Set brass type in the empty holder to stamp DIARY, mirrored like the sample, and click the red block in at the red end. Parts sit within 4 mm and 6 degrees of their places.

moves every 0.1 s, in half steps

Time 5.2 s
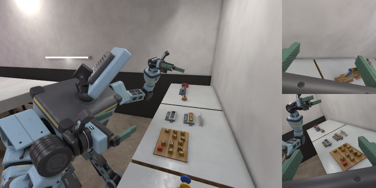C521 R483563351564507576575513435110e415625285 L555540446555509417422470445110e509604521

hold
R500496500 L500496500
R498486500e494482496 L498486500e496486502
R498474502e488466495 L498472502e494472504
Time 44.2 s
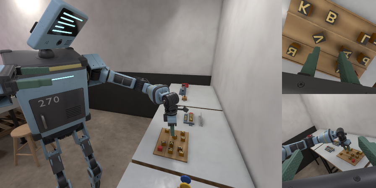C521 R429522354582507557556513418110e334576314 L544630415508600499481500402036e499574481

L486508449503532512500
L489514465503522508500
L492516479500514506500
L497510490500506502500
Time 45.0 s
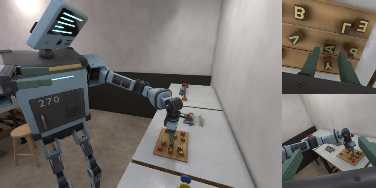C521 R429522354582507557556513418110e334576314 L541633406500600500463500407036e499575470

L500530500
L500534500
L500526500
L500520500
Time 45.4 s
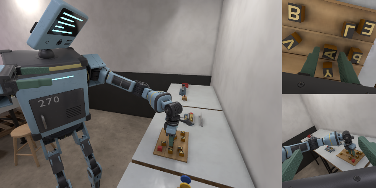C521 R429522354582507557556513418110e334576314 L541640406500600500463500407036e498577469

L500512500
hold
L500502500
L500500500500500500479
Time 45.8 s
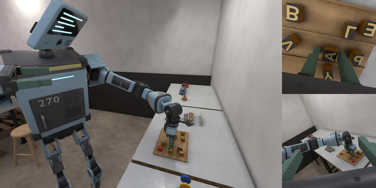C521 R429522354582507557556513418110e334576314 L541641406500600500463500407036e497578469

hold
hold
hold
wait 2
L500486500
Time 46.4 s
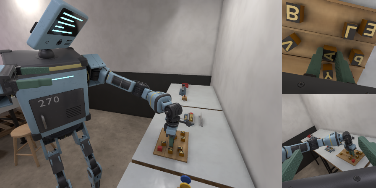C521 R429522354582507557556513418110e334576314 L541641406500600500463500407024e497578469

L500472500
L500460500
L500456504
L506460520500510500500
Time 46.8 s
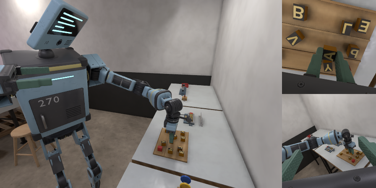C521 R429522354582507557556513418110e334576314 L541633406500600500463500407024e499575470

L509468541500522500500
L515480565500534500500
L519490581500544500500
L521496591500548500500
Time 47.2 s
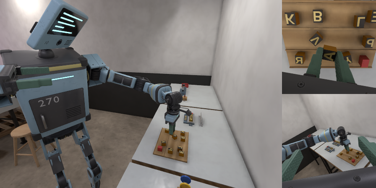C521 R429522354582507557556513418110e334576314 L544629419500600500442500419024e500572482

L524500594500550500500
L524500594500550500500
L522500593502550500500
L522498593502550500500
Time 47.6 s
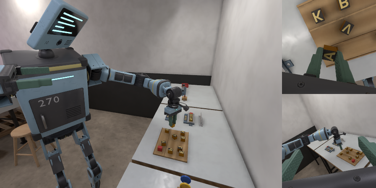C521 R429522354582507557556513418110e334576314 L549628439500600500416500445024e499567497

L524500592500552500500
L524500594500552500500
L524500594500550500500
L522500593500550500500
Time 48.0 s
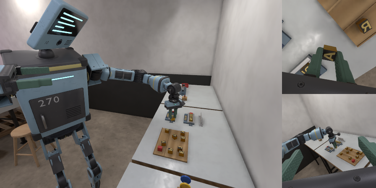C521 R429522354582507557556513418110e334576314 L554629459500600500402500480024e496562509

L521500591500550498500
L521502589502548498500
L521504585502546500500
L518510573500540500500
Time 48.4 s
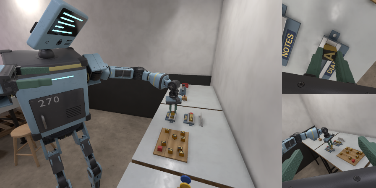C521 R429522354582507557556513418110e334576314 L558629479500600500401500516024e493558516

L515516559500532500500
L509520539502522500500
L506520522502514500500
L503514508
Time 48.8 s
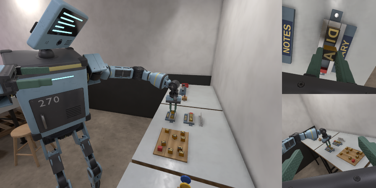C521 R429522354582507557556513418110e334576314 L561633488500600500406500534024e492558517

L500504502
hold
hold
L500502500
L500506500
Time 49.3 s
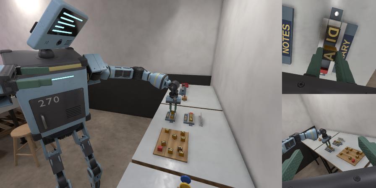C521 R429522354582507557556513418110e334576314 L561634488500600500406500534024e492559517

L500510498
L500512498498502500500
L498512498
L498510500500500500500
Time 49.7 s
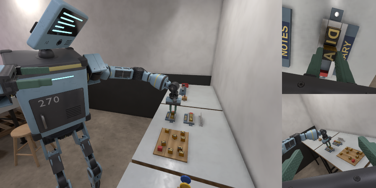C521 R429522354582507557556513418110e334576314 L561636488500600500406500535024e492560517

L500510498
L500510498
L500510498
L500510498
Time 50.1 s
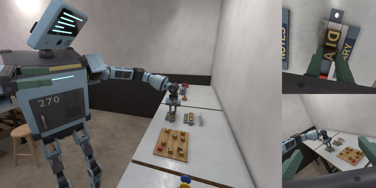C521 R429522354582507557556513418110e334576314 L561638488500600500406500535024e493561516

L498512496
L498510496
L498506498
L498504498500500500512
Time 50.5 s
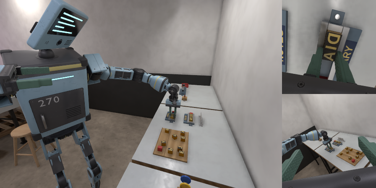C521 R429522354582507557556513418110e334576314 L560640487500600500406500535024e493562516

hold
hold
hold
hold
hold
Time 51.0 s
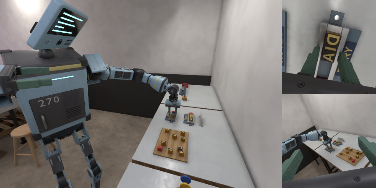C521 R429522354582507557556513418110e334576314 L560641487500600500406500535036e493562516

L500486500
L500472500500498500500
L497462492498486500500
L495460482494472502500
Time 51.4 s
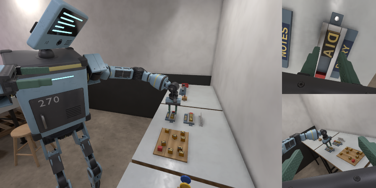C521 R429522354582507557556513418110e334576314 L560635486500600499404500528036e492559517

L490468471492454503500
L485478461490438501500
L482486457488430501500
L484490457488428499500
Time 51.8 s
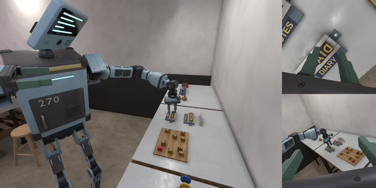C521 R429522354582507557556513418110e334576314 L557630478502600492402500482036e492557519

L486494455488426499500
L486496455490426497500
L486498455490426495500
L486498457489426493500
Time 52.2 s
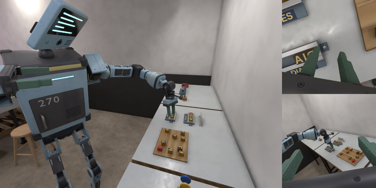C521 R429522354582507557556513418110e334576314 L554630468512599488425500433036e490555522

L487500459491426493500
L487500461493426493500
L487500459493426493500
L487498461495426490500
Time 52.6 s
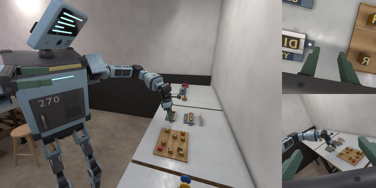C521 R429522354582507557556513418110e334576314 L551629459524597493471500404036e491556521

L487498461497426488500
L487500463499426490500e515528465
L485500463499426490500
L485500463501426490500
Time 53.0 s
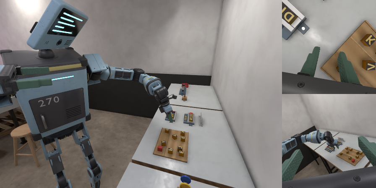C521 R429522354582507557556513418110e334576314 L548629451532594508525500403036e493562514

L483502465503424490500
L483500465505426490500
L481502467507430491500
L481504469507436493500
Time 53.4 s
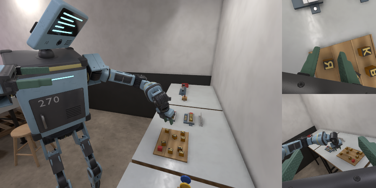C521 R429522354582507557556513418110e334576314 L544630444529591529571500430036e497571500

L484506473506446496500
L486508479506456496500
L491512485504468498500
L493514491502478500500
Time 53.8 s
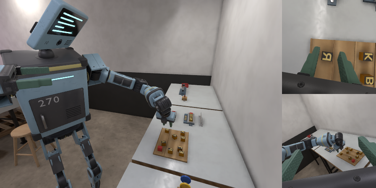C521 R429522354582507557556513418110e334576314 L541632439521589540589500454036e497577488

L496508496502488500500
L498502498
hold
hold
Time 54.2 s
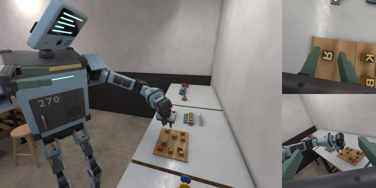C521 R429522354582507557556513418110e334576314 L541632439519589541590500457036e497578485

L502514500
L504526502
L502530502
L500526500
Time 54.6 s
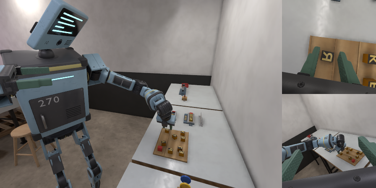C521 R429522354582507557556513418110e334576314 L542637439519589541590500457036e496579485

L500522500
L500514500
hold
hold
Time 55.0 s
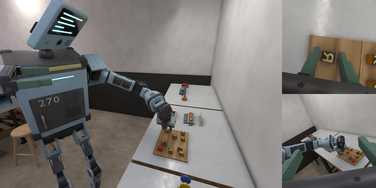C521 R429522354582507557556513418110e334576314 L541640439519589541590500457036e496580484

L500500500500500500479
hold
hold
hold
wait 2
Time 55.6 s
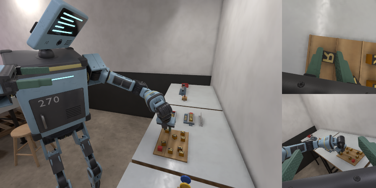C521 R429522354582507557556513418110e334576314 L541640439519589541590500457024e496580484

L500486500
L500472500
L500460500
L500456504
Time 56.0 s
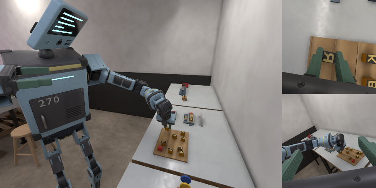C521 R429522354582507557556513418110e334576314 L541634439520589541590500456024e497578485

L508460519
L517468541500498500500
L528480568500496500500
L535490587500494500500
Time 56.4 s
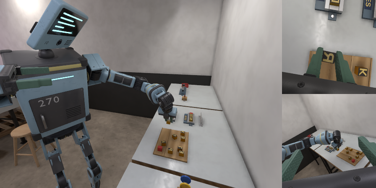C521 R429522354582507557556513418110e334576314 L546628450519589541591500458024e497574492

L540496599500494500500
L540498601500496500500
L540500601500496500500
L540500601500494500500
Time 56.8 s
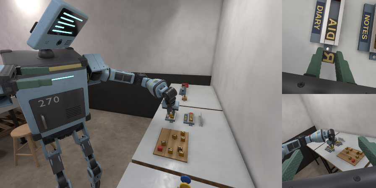C521 R429522354582507557556513418110e334576314 L555627472517589542592501462024e496568505

L538502597500494498500
L535504589500496498500
L530508576500496500500
L525514560
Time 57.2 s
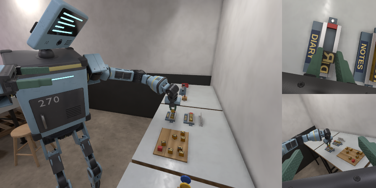C521 R429522354582507557556513418110e334576314 L562629490515589542594500465024e494564513

L517520539
L508522521
L503514508
hold
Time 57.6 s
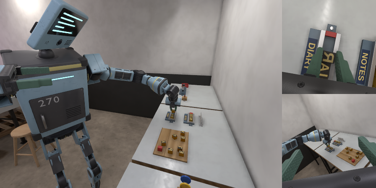C521 R429522354582507557556513418110e334576314 L563632495516589542594500465024e493564513

hold
hold
L500502500500498500500
L498506500
L498510498
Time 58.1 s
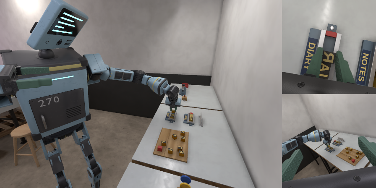C521 R429522354582507557556513418110e334576314 L563633495515589543594500466024e493565513

L498512498
L500512500
L500510500
L500510498
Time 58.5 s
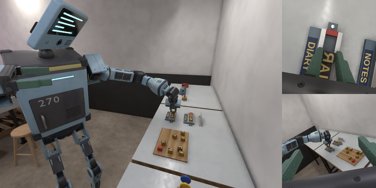C521 R429522354582507557556513418110e334576314 L563636494515589543594500466024e493566512

L498510498
L498512498
L500510498
L500510496
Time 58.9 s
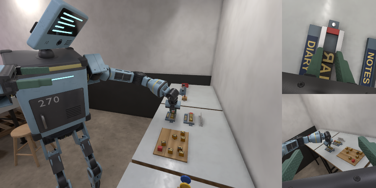C521 R429522354582507557556513418110e334576314 L563638494515589543594500466024e493567512

L500510496
L498508496
hold
L500502500500500500512
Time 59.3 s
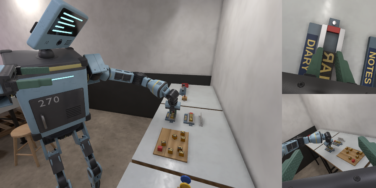C521 R429522354582507557556513418110e334576314 L563639493515589543594500466024e493568511

hold
hold
hold
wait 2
L500486500
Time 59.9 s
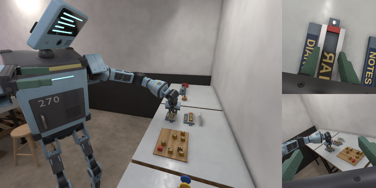C521 R429522354582507557556513418110e334576314 L563640493515589543594500466036e493568511

L498472498500502500500
L495460486502514498500
L492458473504528498500
L488466453504548498500
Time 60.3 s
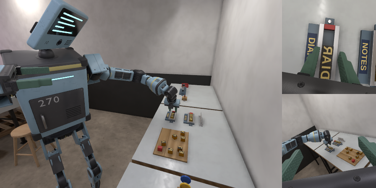C521 R429522354582507557556513418110e334576314 L562631489523588541588500452036e493564514

L485478437506564496500
L480488427507572493500
L478494424507574493500
L478498422505574494500
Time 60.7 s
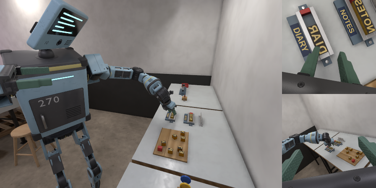C521 R429522354582507557556513418110e334576314 L557629473545585527551500414036e491560519

L477498420503576492500
L475498418501576492500
L475498418499576492500
L473498418499574490500
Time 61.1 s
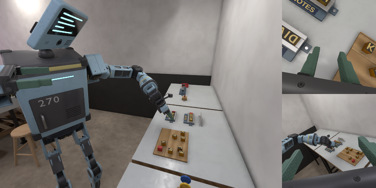C521 R429522354582507557556513418110e334576314 L552629456558582498496500400036e490557522

L471498416499574490500
L471498416497576490500
L469498418495576492500
L465498419495576492500
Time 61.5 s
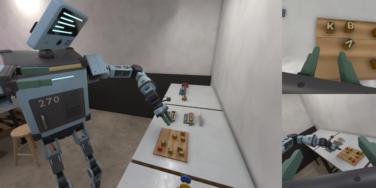C521 R429522354582507557556513418110e334576314 L545628437552578464443500418036e489557523

L465498419493574493500e507500489
L470498428494564495500
L475496440494556496500
L474500448496552496500
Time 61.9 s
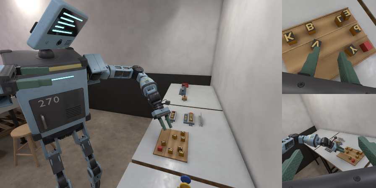C521 R429522354582507557556513418110e334576314 L539628423532574441412499452036e491558520

L474500450496550496500
L474502452496548498500
L474504454494546498500
L474504454494546498500
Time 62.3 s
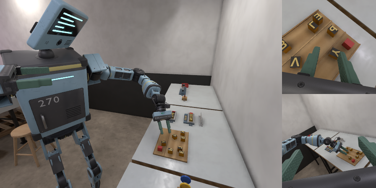C521 R429522354582507557556513418110e334576314 L534629412510571431401500485036e493562515

L477508458496542498500
L481512467496532498500
L486516481496522500500
L493510493
